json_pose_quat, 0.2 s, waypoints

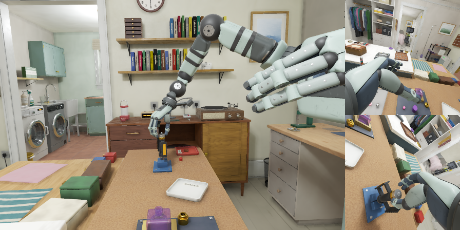R 501 -379 142, 1 1 -100, 90 44 1, 36, tips 13 15 105, 20 64 105, 5 64 105, -8 34 55. L 419 220 330, 29 -83 -48, -95 -30 -4, 81, tips 13 10 103, 18 -89 104, 3 -89 105, -11 -90 102. Base. Camera 593 450 338, -17 -98 -14, -99 17 -2
{"right": {"position": [0.501, -0.379, 0.142], "rotation": [0.002, 0.529, 0.848, 0.004], "gripper": 0.036, "thumb": [0.013, 0.015, 0.105], "index": [0.020, 0.064, 0.105], "middle": [0.005, 0.064, 0.105], "ring": [-0.008, 0.034, 0.055]}, "left": {"position": [0.419, 0.220, 0.330], "rotation": [0.286, 0.688, -0.516, 0.422], "gripper": 0.081, "thumb": [0.013, 0.010, 0.103], "index": [0.018, -0.089, 0.104], "middle": [0.003, -0.089, 0.105], "ring": [-0.011, -0.090, 0.102]}, "base": [0.000, 0.000, 0.000]}

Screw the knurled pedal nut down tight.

{"right": {"position": [0.500, -0.377, 0.141], "rotation": [0.003, 0.319, 0.948, 0.005], "ring": [-0.008, 0.034, 0.056]}}
